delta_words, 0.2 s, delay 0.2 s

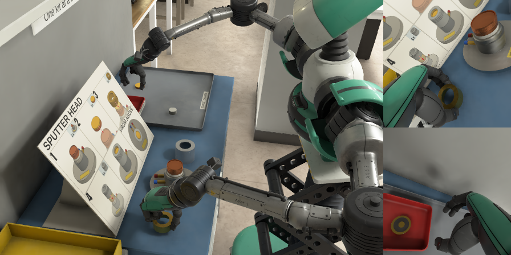R -190 721 1275, 0 100 1, -88 0 47, 51, tips 15 13 124, 24 80 125, 6 80 125, -10 42 63, -22 39 57. L -47 760 664, 0 100 -1, 84 0 -54, 44, tips 15 -18 124, 24 -76 125, 7 -76 125, -10 -43 56, -22 -42 51. Base. Camera 1643, 2 58 81, 100 -3 0

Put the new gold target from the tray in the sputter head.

R right 10 down 7 away 86 cw 23 open 1t500500500i500500500m500500500r500499502l501500502 L right 0 close 15t503472493i498515497m500513496r500501500l501500500 B500500500
